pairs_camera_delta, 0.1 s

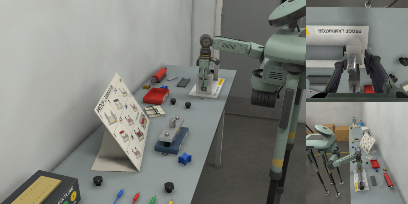R 303 -118 1834, 3 91 41, -34 39 -86, 41. Base. Camera 735, -3 -91 -41

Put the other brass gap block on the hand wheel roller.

position x=+0 y=-3 z=-1 | base forward=+0 left=+0 turn_left=+0.0
